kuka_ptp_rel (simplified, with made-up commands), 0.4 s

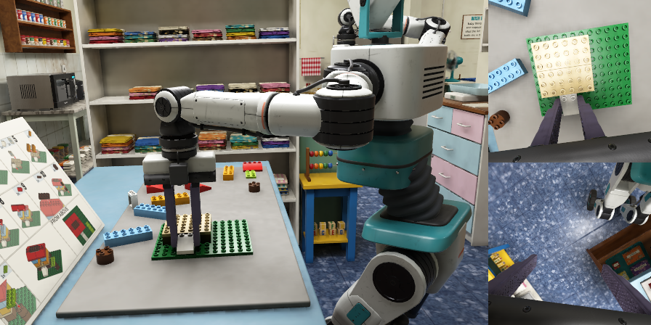R joints -7 114 30 112 -59 100 -147, 341 -378 1080, 0 0 -100, 0 100 0, 128. L joints 96 119 -95 113 -92 92 -54, 212 571 881, 0 0 -100, -74 -67 0, 31. Torso joints 323. Base. Camera -353 1082 1222, 61 -75 -25, -78 -62 -3

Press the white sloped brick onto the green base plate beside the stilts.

R: PTP_REL {A1 -0.25, A2 0.54, A3 0.23, A4 -0.18, A5 0.33, A6 -0.13, A7 0.06}
L: PTP_REL {A1 0.77, A2 0.04, A3 -2.90, A4 -0.32, A5 -1.13, A6 -1.86, A7 -0.20}
L: GRIP(0.0)
SET_torso({t1 -1.1})
